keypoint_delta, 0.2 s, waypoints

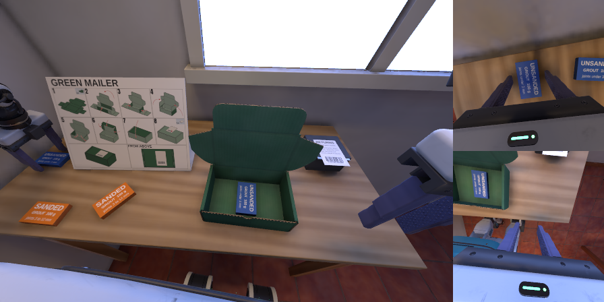R 262 256 84, 0 100 0, 99 0 -14, 49. L -656 428 366, -24 97 3, 10 0 100, 88. Base. Head 8 47. Camera 1245, 0 73 68, 100 0 0

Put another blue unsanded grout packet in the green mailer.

L500500500496500460504499540 B500500500
